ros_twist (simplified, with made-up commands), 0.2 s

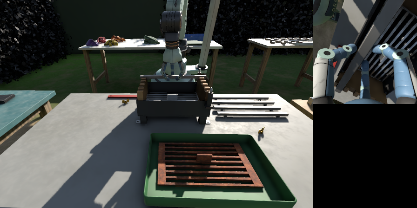R 249 -77 169, -16 8 -98, 97 -15 -17, 37, tips 0 -28 146, 21 13 146, -23 14 146. Base. Camera 996 -228 451, -86 8 -50, 10 99 -2

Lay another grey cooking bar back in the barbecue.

twist: {linear: {x: 0.000, y: 0.003, z: 0.074}, angular: {x: 0.00, y: 0.00, z: 0.00}}
gripper: {position: 0.038}
thumb: {thumb_x: 0.000, thumb_y: 0.000, thumb_z: 0.000}
index: {index_x: 0.005, index_y: 0.002, index_z: 0.002}
middle: {middle_x: 0.000, middle_y: 0.000, middle_z: 0.000}
cmd_vel: {linear: {x: 0.000, y: 0.000}, angular: {z: 0.00}}
